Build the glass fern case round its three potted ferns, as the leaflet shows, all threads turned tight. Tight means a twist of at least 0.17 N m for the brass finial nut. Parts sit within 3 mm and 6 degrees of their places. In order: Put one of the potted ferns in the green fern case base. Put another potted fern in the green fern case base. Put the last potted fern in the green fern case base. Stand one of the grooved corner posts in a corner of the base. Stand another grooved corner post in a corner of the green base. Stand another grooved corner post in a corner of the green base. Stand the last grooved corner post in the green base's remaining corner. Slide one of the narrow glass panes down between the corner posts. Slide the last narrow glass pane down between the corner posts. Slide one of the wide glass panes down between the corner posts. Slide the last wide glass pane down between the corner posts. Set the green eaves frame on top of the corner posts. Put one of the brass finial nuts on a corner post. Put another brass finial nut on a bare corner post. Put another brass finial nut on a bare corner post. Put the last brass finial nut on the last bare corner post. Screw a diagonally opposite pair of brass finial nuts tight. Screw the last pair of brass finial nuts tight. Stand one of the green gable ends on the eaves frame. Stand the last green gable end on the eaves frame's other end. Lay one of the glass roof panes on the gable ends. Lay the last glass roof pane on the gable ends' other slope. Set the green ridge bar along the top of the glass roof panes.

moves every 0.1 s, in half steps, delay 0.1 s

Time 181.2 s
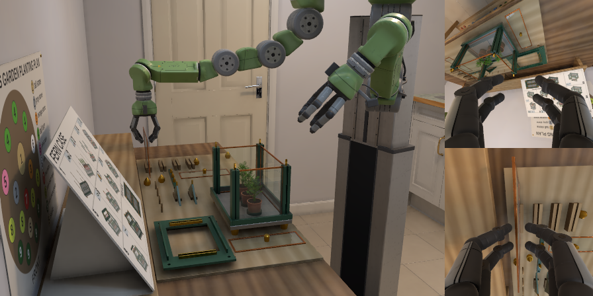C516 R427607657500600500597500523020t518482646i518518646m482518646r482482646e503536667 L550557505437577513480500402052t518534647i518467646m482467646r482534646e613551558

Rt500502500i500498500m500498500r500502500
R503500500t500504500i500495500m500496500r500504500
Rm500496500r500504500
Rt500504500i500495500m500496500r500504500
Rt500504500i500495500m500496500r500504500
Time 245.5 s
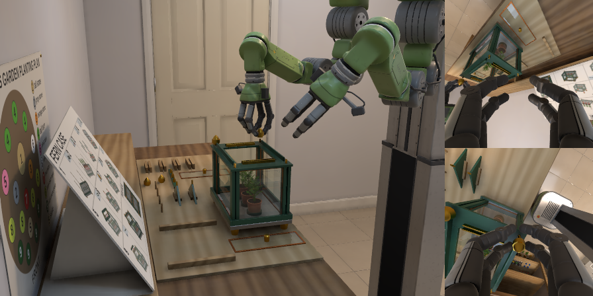C516 R525582584503600496578500562000t518493641i518503640m482516646r482483646e581542634 L542559501443577529455500411034t518525646i518475647m482475647r482525647e618543540

Rt500510495i500486492m500469483r500531484
Rt500503498i500495498m500477490r500523490
Rt500497501i500504502m500487495r500513495
Rt500490503i500513505m500497499r500503499
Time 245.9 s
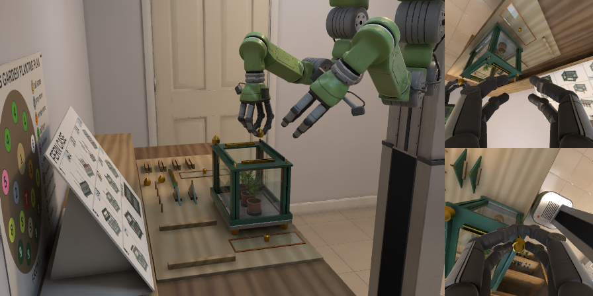C516 R525582584503600496578500562000t518492641i518504640m482516646r482483646e581542634 L542559501443577529455500411034t518525646i518475647m482475647r482525647e618543540

Rt500491504i500513505
Rt500504499i500495498m500482493r500518493
Rt500520490i500473485m500466482r500534482
Rt500527484i500464475m500458472r500542473
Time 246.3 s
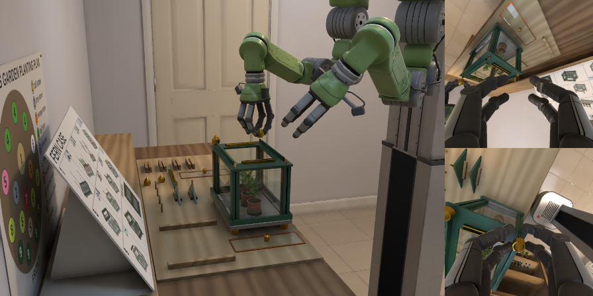C516 R525582584503600496578500562000t518492641i518504640m482516646r482483646e581542634 L542559501443577529455500411034t518525646i518475647m482475647r482525647e618543540

Rt500517490i500477484m500461475r500539476
Rt500510495i500486492m500469483r500531484
Rt500503499i500495498m500478490r500523490
Rt500497501i500504502m500487495r500513495
Rt500490503i500513505m500497499r500503499
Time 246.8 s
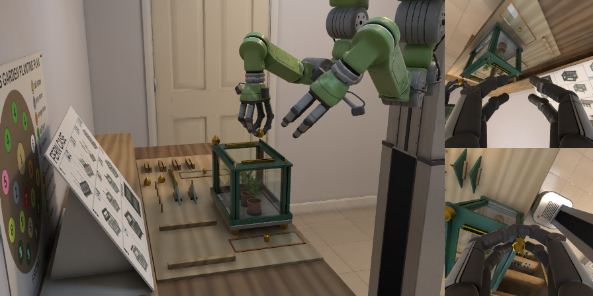C516 R525582584503600496578500562000t518492642i518504640m482516646r482483646e581542634 L542559501443577529455500411034t518525646i518475647m482475647r482525647e618543540

Rt500491503i500513505m500497499
Rt500504499i500495498m500482493r500518493
Rt500520490i500473484m500467482r500534482
R502500503t500527485i500464476m500458473r500542473
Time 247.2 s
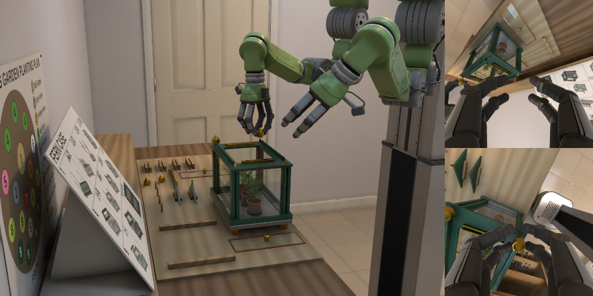C516 R525582584503600496578500562000t518493641i518504640m482516646r482483646e581542634 L542559501443577529455500411034t518525646i518475647m482475647r482525647e618543540

R502502503t500517490i500477485m500461476r500539476
R501502504502500499500t500510495i500486493m500469484r500531484
R501502504500500497500t500503498i500495498m500477490r500523490
R502504503t500497501i500504502m500487495r500513495
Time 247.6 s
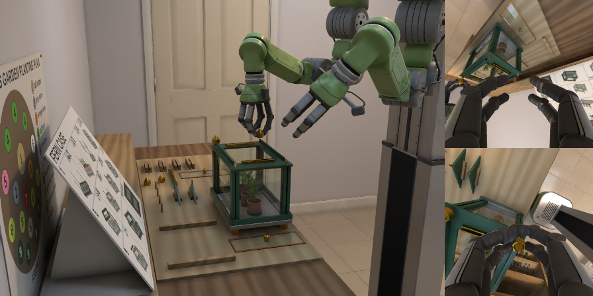C516 R525583585504600496578499562000t518493641i518504640m482516646r482483646e580542634 L542559501443577529455500411034t518525646i518475647m482475647r482525647e618543540

R502508503t500490503i500513505m500497499r500503499
R502510503t500491503m500497499r500503499
R502512503t500504499i500495498m500482493r500518493
R503510505500506500500t500520491i500473485m500466482r500534483
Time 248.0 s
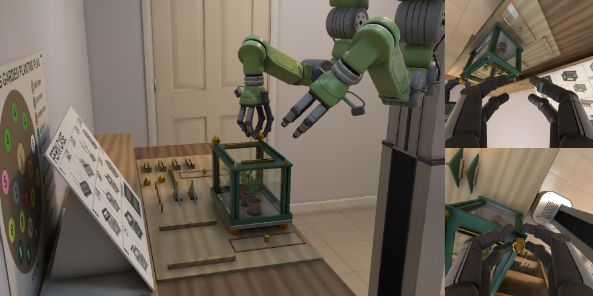C516 R525585585505600496578499562014t518484644i518514644m482517646r482482646e580543634 L542559501443577529455500411034t518525646i518475647m482475647r482525647e618543540

R503504505500520500500t500527485i500464476m500458473r500542473
R507502507500536500500t500517490i500477484m500461476r500539476
R510500507500550500500t500510495i500486492m500469484r500531484e510506507
R512500506500564500500t500503498i500495498m500478490r500523490e514506510
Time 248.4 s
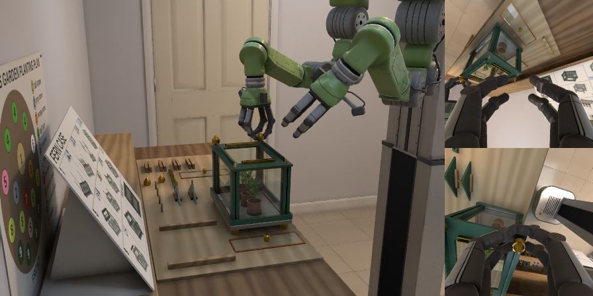C516 R526586585503600495591499541000t518493641i518503640m482516646r482483645e582546635 L542559501443577529455500411034t518525646i518475647m482475647r482525647e618543540

R515500507500574500500t500497501i500504502m500487495r500513495e516508508
R515500504500580500500t500490503i500513505m500497499r500503499e515512507
R516500501500582500500t500491503r500503499e513508505
R514500500500578500500t500504498i500495498m500482493r500518493
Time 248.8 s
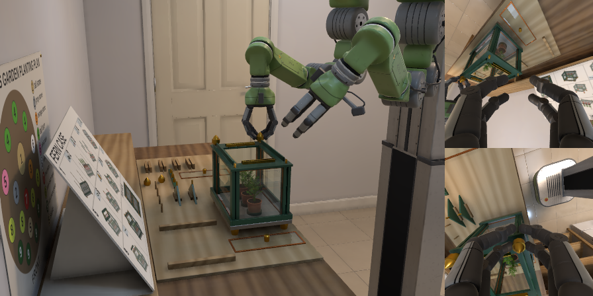C516 R529586586500600494599499484012t518485644i518513644m482517646r482482646e585548637 L542559501443577529455500411034t518525646i518475647m482475647r482525647e618544540

R513502498502570499500t500520490i500473484m500466482r500534482
R509500499502554499500t500527485i500465476m500458473r500542473e503504498
R506500501500526500500t500517490i500477484m500461476r500539476e502496499
R502500503500508500500t500510495i500486492m500469483r500531484
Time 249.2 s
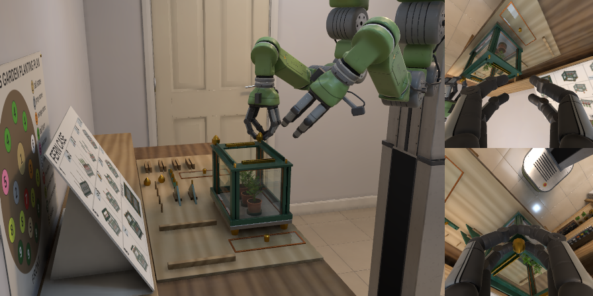C516 R531586585498600495585499448000t518494640i518503639m482516645r482483645e587549637 L542559501443577529455500411034t518525646i518475647m482475647r482525647e618544540

Rt500503499i500494498m500478490r500523491
Rt500496501i500503502m500487495r500513495
Rt500490504i500513506m500497500r500503500
Rt500491503m500497499
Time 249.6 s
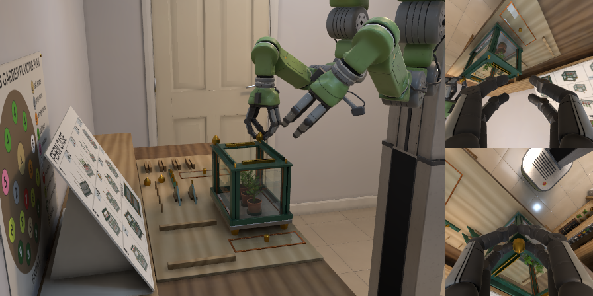C516 R531586585498600495585499447003t518489643i518508642m482517646r482483646e587549637 L542559501443577529455500411034t518525646i518475647m482475647r482525647e618544540

Rt500499501i500501501m500489497r500511497
Rt500516493i500478488m500472486r500528487
Rt500527485i500464475m500459474r500541474
Rt500522487i500471479m500458473r500541473
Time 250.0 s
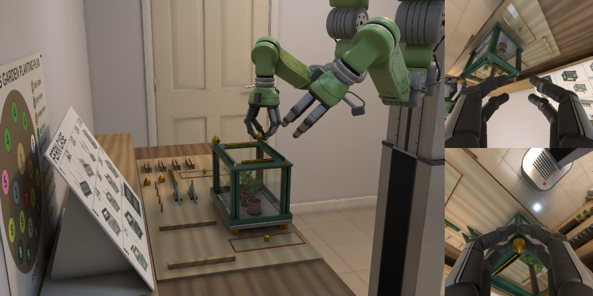C516 R531586585498600495585499447000t518493641i518504640m482517646r482484646e587549637 L542559501443577529455500411034t518525646i518475647m482475647r482525647e618544540

Rt500515491i500480487m500463478r500536478
Rt500508496i500488494m500471486r500528486
Rt500502499i500497499m500480491r500519492
Rt500495502i500506503m500489497r500510497
Rt500490504i500513506m500497500r500502500
Rt500493503i500510505m500495499r500505499
Rt500509496i500489494m500477490r500522490
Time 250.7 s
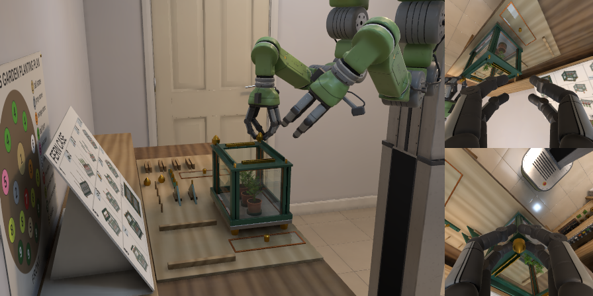C516 R531586585498600495585499447010t518486644i518512644m482518646r482482646e587549637 L542559501443577529455500411034t518525646i518475647m482475647r482525647e618544540

Rt500524487i500469480m500462478r500537478
Rt500525485i500466476m500458473r500541473
Rt500515492i500479487m500463478r500536479
Rt500508496i500488494m500471485r500528486
Rt500501499i500497499m500480491r500519492
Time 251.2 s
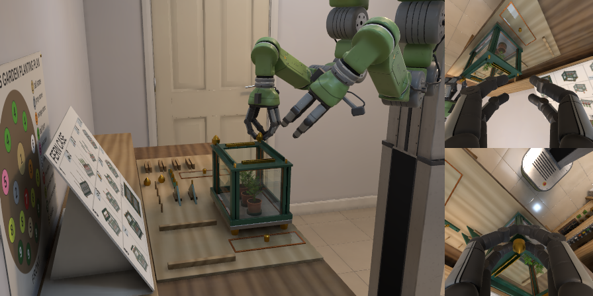C516 R531586585498600495585499447000t518493641i518504640m482516646r482484645e587549637 L542559501443577529455500411034t518525646i518475647m482475647r482525647e618544540

Rt500495502i500506503m500489496r500510497
Rt500490503i500513505m500497499r500503499
Rt500493503i500510504m500495499r500505499
Rt500509496i500489494m500477490r500522490
Rt500524488i500469481m500462478r500537479
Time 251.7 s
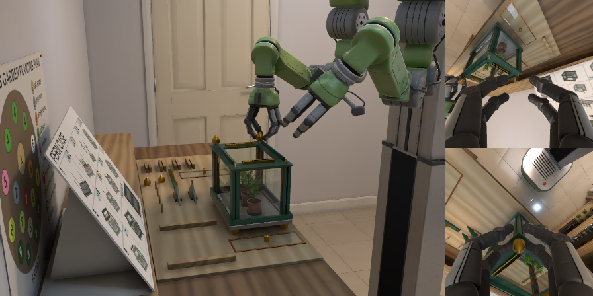C516 R531586585498600495585499447007t518487643i518511643m482517646r482483646e587549637 L542559501443577529455500411034t518525646i518475647m482475647r482525647e618544540

Rt500525485i500466477m500458473r500541474
Rt500514492i500479487m500463478r500536479
Rt500508496i500488494m500471486r500528486
Rt500501499i500497499m500480491r500519492
Rt500495502i500506503m500489496r500510497
Rt500490503i500513505m500497499r500502499
Rt500492503i500512505r500503499
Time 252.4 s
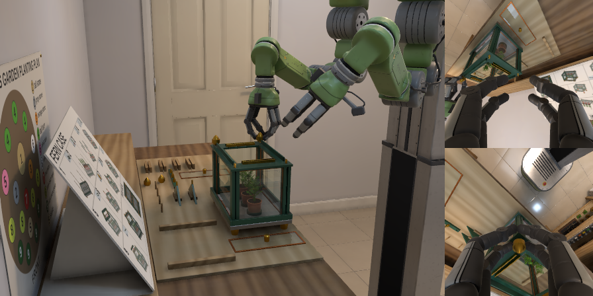C516 R531586585498600495585499447000t518490642i518506641m482517646r482483646e587549637 L542559501443577529455500411034t518525646i518475647m482475647r482525647e618544540

Rt500506497i500492496m500480492r500519492
Rt500522489i500471483m500465481r500535482
Rt500524487i500468479m500461477r500538478
Rt500508496i500487492m500472486r500527487
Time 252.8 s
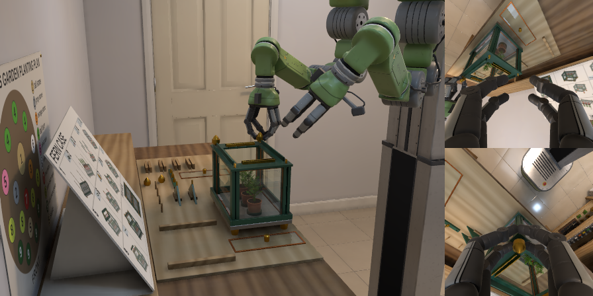C516 R531586585498600495585499447000t518493641i518503639m482516646r482484645e587549637 L542559501443577529455500411034t518525646i518475647m482475647r482525647e618544540

Rt500491503i500509503m500492497r500507497
Rt500480505i500523507m500506501r500493501
Rt500480505i500524507m500508501r500492501
Rt500488503i500516505m500508501r500492502
Rt500497501i500506501m500504500r500496501
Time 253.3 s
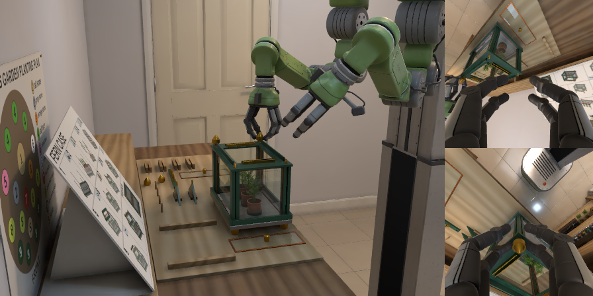C516 R531586585498600495585499447029t518476646i518521646m482521646r482479646e587549637 L542559501443577529455500411034t518525646i518475647m482475647r482525647e618544540

Rt500501500i500501500m500501500r500499500
Ri500499500
Rt500502500
R502494503
R499474506i500499500
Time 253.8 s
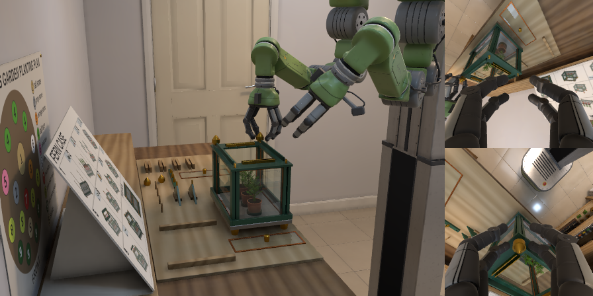C516 R531586585498600495585499447035t518475646i518526647m482524647r482476647e587549637 L542559501443577529455500411034t518525646i518475647m482475647r482525647e618544540

R493456517498500501500
R474454546495500503500i500499500
R456464573492500506500t500501500i500499500
R446468587489502508500
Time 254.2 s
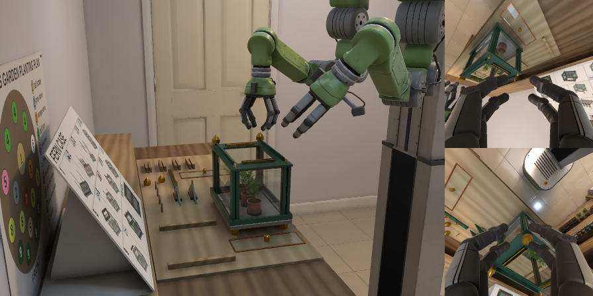C516 R525577593495600491585500447033t518475646i518525647m482524647r482476647e586545641 L542559501443577529455500411034t518525646i518475647m482475647r482525647e618544540

R444470591485504510500
R444470591484504512500
R447470591483502514500
R451470594482502516500
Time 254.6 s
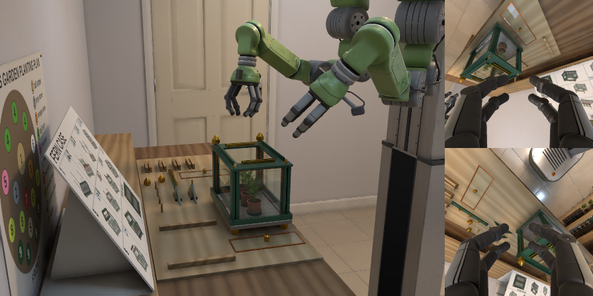C516 R512571613487597479584500446032t518476646i518525647m482524647r482476647e585546649 L542559501443577529455500411034t518525646i518475647m482475647r482525647e618544540

R458470596480504517500
R467470599479504515500
R476472605480504514500
R485472606480504514500
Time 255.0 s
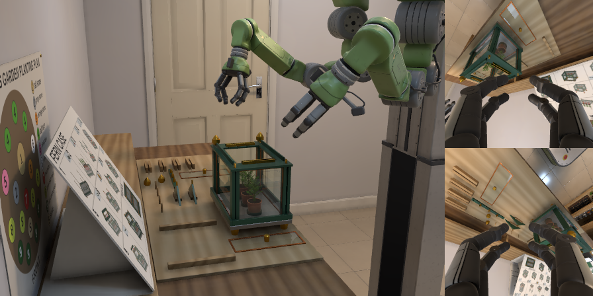C516 R505565631477591466583500444032t518476646i518525647m482524647r482476647e584549656 L542559501443577529455500411034t518525646i518475647m482475647r482525647e618544540

R492472606480504514500
R496470606482504513500
R497470603484504512500
R497474596487502509500
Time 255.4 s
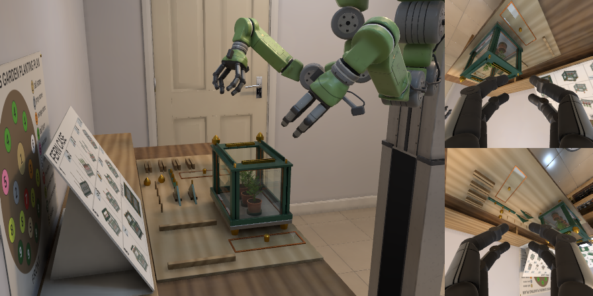C516 R502557656466581453581500441032t518476646i518525647m482524647r482476647e585550667 L542559501443577529455500411034t518525646i518475647m482475647r482525647e618544540

R499480584490502507500
R497492568493502505500
R499502550495500503500
R501512529
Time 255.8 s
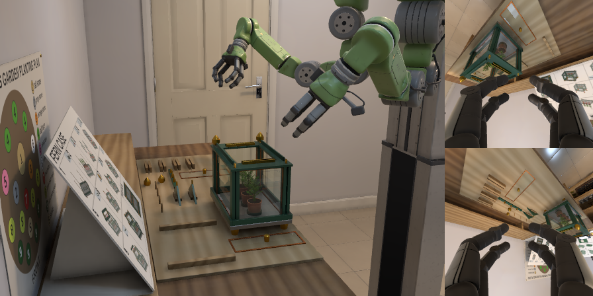C516 R501555670463577449580499441032t518476646i518525647m482524647r482476647e583548673 L542559502443577529455500411034t518525646i518475647m482475647r482525647e618544540

R503520510
R503514500501502502500
hold
hold
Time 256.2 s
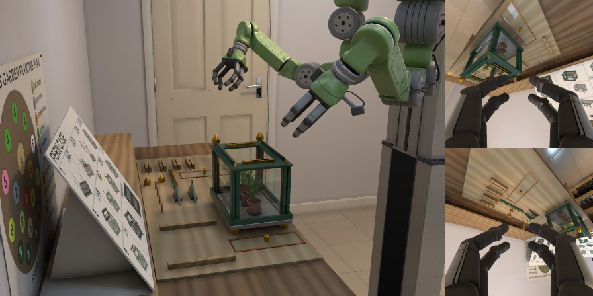C516 R501558672461577449580500440032t518476646i518525647m482524647r482476647e584550674 L542559501443577529455500411034t518525646i518475647m482475647r482525647e618544540

hold
hold
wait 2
R503500498
hold
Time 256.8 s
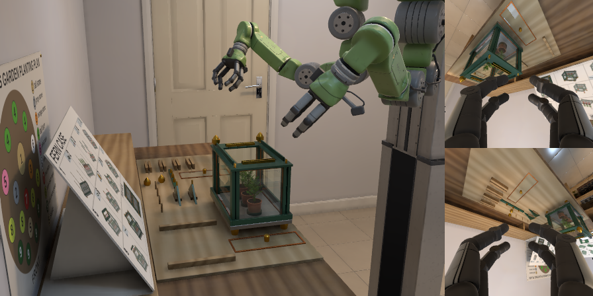C516 R501558672461577449580500440032t518476646i518525647m482524647r482476647e584550674 L542559502443577529455500411034t518525646i518475647m482475647r482525647e618544540

hold
hold
B500499500
B502495500
B504487500
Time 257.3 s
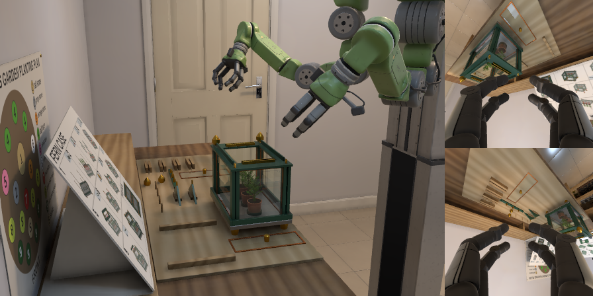C516 R501558672461577449580500440032t518476646i518525647m482524647r482476647e583550675 L542559502443577529455500411034t518525646i518475647m482475647r482525647e618544541

B507477500
B510468500
B514461501
B516454501
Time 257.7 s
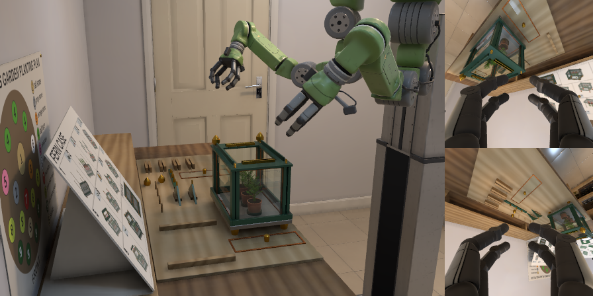C516 R496558681461577449580501440032t518476646i518525647m482524647r482476647e576550686 L536559511442577529455500411034t518525646i518475647m482475647r482525647e611544553

B517449501
B519444501
B520441501
B520439501
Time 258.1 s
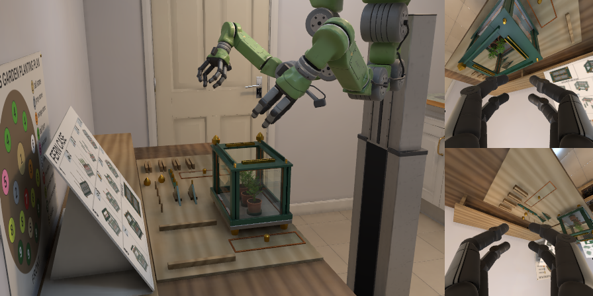C516 R482558702462577449580500440032t518476646i518525647m482524647r482476647e563550707 L523559531443577529456500410034t518525646i518475647m482475647r482525647e598544574

B520438500
B521438500
B520440501
B519444501
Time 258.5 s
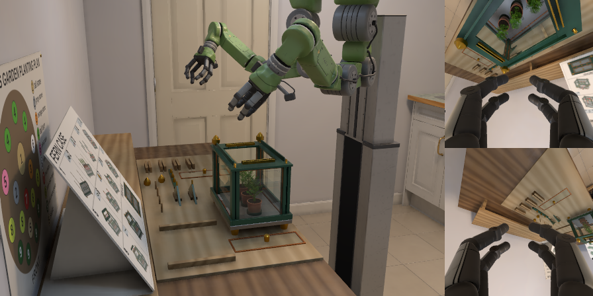C516 R467558726462577448580500441032t518476646i518525647m482524647r482476647e548550731 L508559556442577528456500410034t518525646i518475647m482475647r482525647e583544598

B517449501
B515455501
B513461501
B511469500
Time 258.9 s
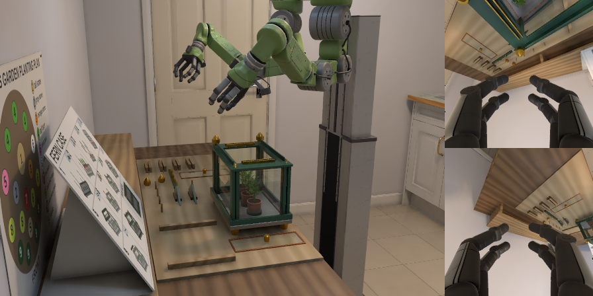C516 R454559745462577448581500441032t518476646i518525647m482524647r482476647e536550749 L496559575443577528456500410034t518525646i518475647m482475647r482525647e572544616

B508477500
B504486500
hold
hold
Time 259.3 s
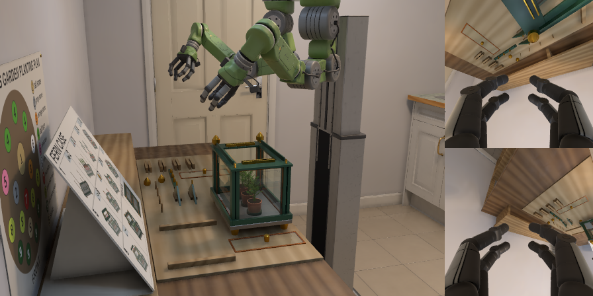C516 R449559753462577448581500441032t518476646i518525647m482524647r482476647e533550755 L491559583443577528456500410034t518525646i518475647m482475647r482525647e568544622

hold
hold
hold
hold
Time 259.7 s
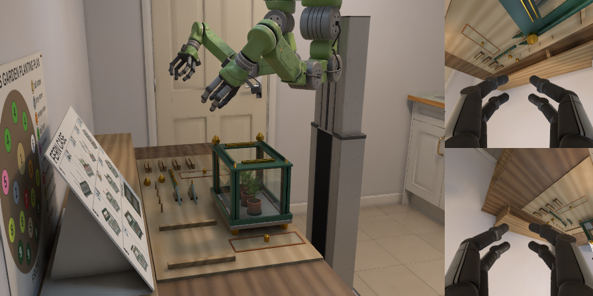C516 R450558751462577449581501441032t518476646i518525647m482524647r482476647e532550755 L492559581442577528456500410034t518525646i518475647m482475647r482525647e568544621

hold
hold
hold
hold
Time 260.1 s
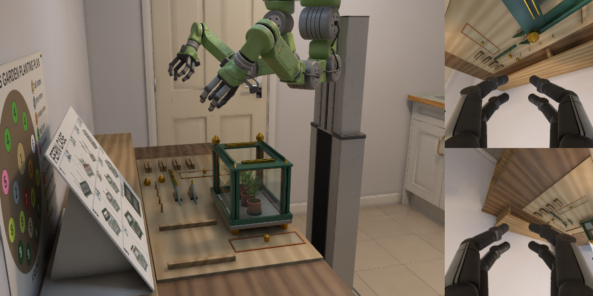C516 R449559753462577448581500441032t518476646i518525647m482524647r482476647e532550755 L491559582443577528456500410034t518525646i518475647m482475647r482525647e568544621

hold
hold
hold
hold
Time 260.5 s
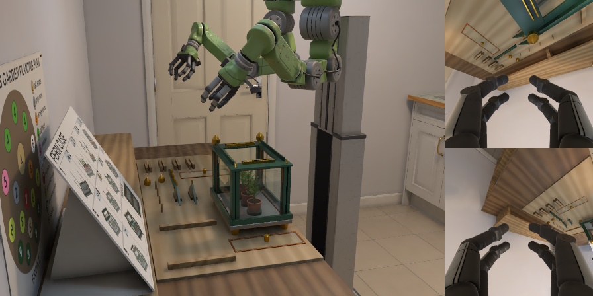C516 R450558752462577448581500441032t518476646i518525647m482524647r482476647e532550755 L492559582442577528456500410034t518525646i518475647m482475647r482525647e568544621

hold
hold
L490512510500496497500
L475528520503490493500
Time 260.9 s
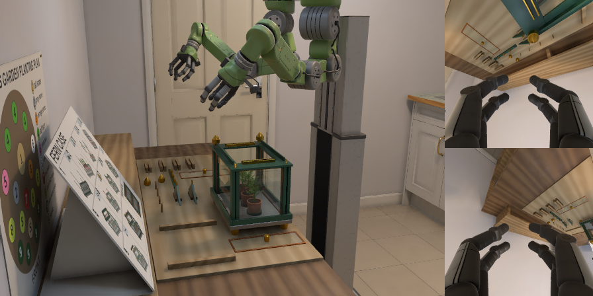C516 R450558752462577448581500441032t518476646i518525647m482524647r482476647e532550755 L491559582442577528456500410034t518525646i518475647m482475647r482525647e568544622

L459546532504484488500
L447560540503478483500
L442566543504470478500
L442568546504464478500
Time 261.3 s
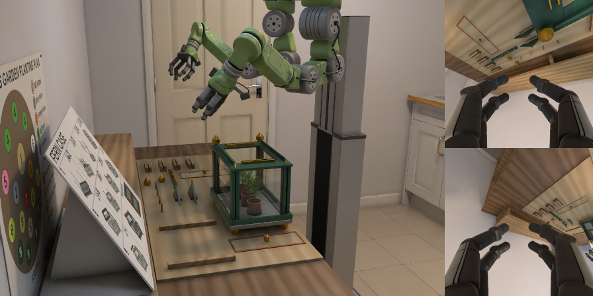C516 R450558752462577448581500441032t518476646i518525647m482524647r482476647e532550755 L482571589448582523469507405034t518525646i518475647m482475647r482525647e564549626

L442568546503460476500
L441568544503458476500
L441568544501456477500
L441570544499454478500
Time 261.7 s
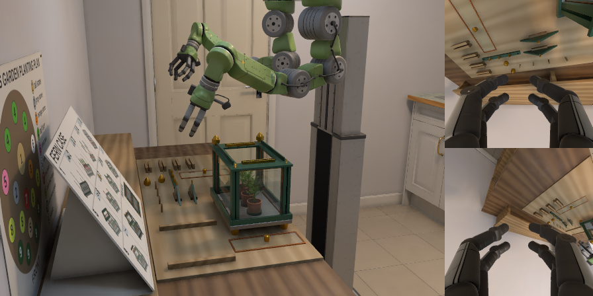C516 R450558752462577448581500441032t518476646i518525647m482524647r482476647e533550755 L469586599459591511500512401035t518525646i518475647m482475647r482525647e557552629

L439570546498454480500
L439568546496454481500
L441568544494456485500
L442566543494460487500
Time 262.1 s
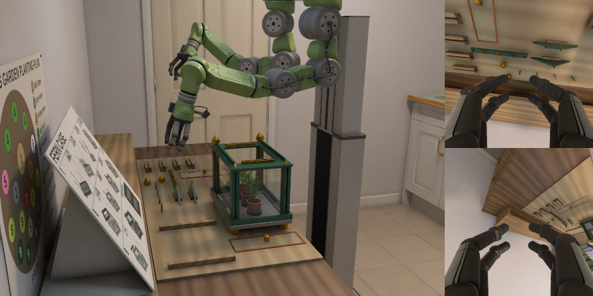C516 R450558752462577448581500441032t518476646i518525647m482524647r482476647e533550755 L455602608473596498535508407035t518525646i518475647m482475647r482525647e544551633

L448560541496468491500
L455552537495474493500
L465546527498482497500
L473538521499488498500
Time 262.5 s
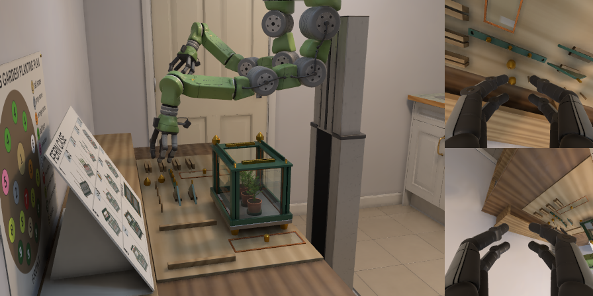C516 R450558752462577448581500441032t518476646i518525647m482524647r482476647e533550755 L444615616482598489555501417035t518525646i518475647m482475647r482525647e531549636

L484530512
L495520503498498501500
L503512500
hold
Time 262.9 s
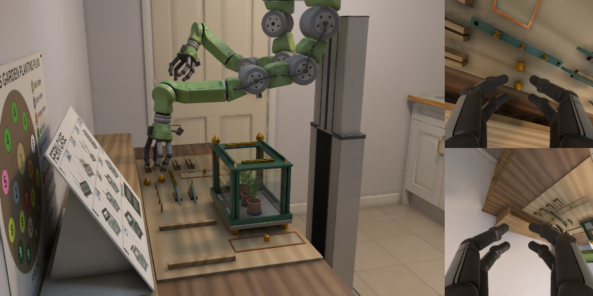C516 R450558752462577448581500441032t518476646i518525647m482524647r482476647e533550755 L441621618484598488558499419035t518525646i518475647m482475647r482525647e527549637

hold
L502498499
hold
hold
hold
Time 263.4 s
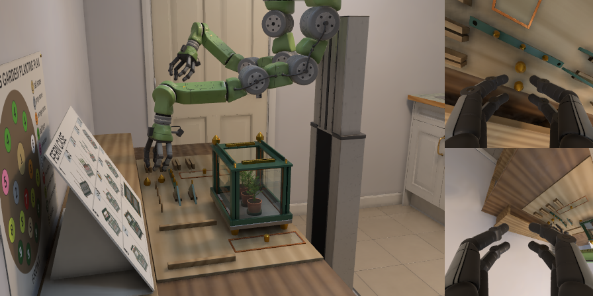C516 R450558752462577448581500441032t518476646i518525647m482524647r482476647e533550755 L441622618483598488558500419035t518525646i518475647m482475647r482525647e527549637

hold
L502514499500518500500
L502532499501536502500
L503540498501528502500
L503540498500512500500
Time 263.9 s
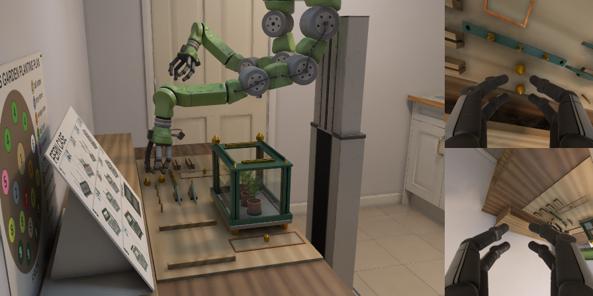C516 R450558753462577448581500441032t518476646i518525647m482524647r482476647e533550755 L441626618482598491545500411035t518525646i518475647m482475647r482525647e528551636

L502532499500504500500
L503524500
hold
L503502500
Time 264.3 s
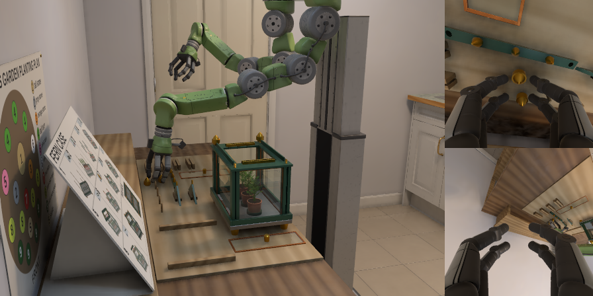C516 R450558752462577448581500441032t518476646i518525647m482524647r482476647e533550755 L441633618482598492542500409035t518525646i518475647m482475647r482525647e527553635

hold
hold
hold
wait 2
L503498500
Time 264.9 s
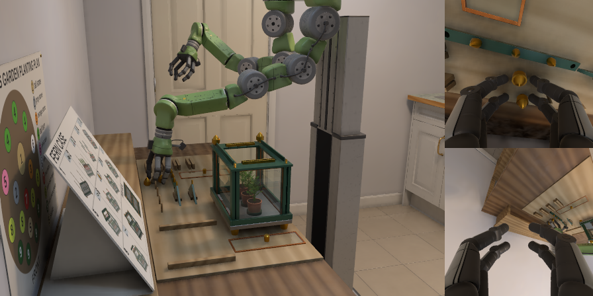C516 R450558752462577448581500441032t518476646i518525647m482524647r482476647e533550755 L441633618481598491542500409035t518525646i518475647m482475647r482525647e527553635

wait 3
Lt500495500i500505500m500506500r500495500
Lt500489500i500511500m500512500r500489500
Lt500491500i500509500m500509500r500491500
Lt500493497i500511496m500512495r500488496
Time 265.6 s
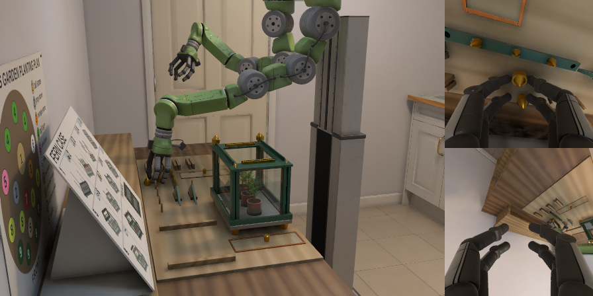C516 R450558752462577448581500441032t518476646i518525647m482524647r482476647e533550755 L441633619481598491542500409022t518518647i518480647m482482647r482519647e527553635

Lt500482491i500528486m500526486r500474487
Lt500472484i500541475m500536476r500464477
L504486495t500471484i500540475m500529481
L507464490t500470484i500541475m500528482r500471481
